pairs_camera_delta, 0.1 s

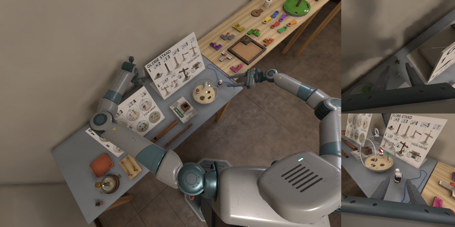R 417 -228 1150, -78 2 63, 25 -91 34, 57. L -219 -226 1138, 3 5 100, 98 -21 -1, 54. Base. Camera 1898, -9 -37 -93

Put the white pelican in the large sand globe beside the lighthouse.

R: position x=+0 y=+0 z=+0 rotation rx=+0.0 ry=-0.1 rz=+0.0 | L: position x=-2 y=+14 z=+46 rotation rx=+1.0 ry=+0.2 rz=+0.4 | base forward=+0 left=+0 turn_left=+0.0
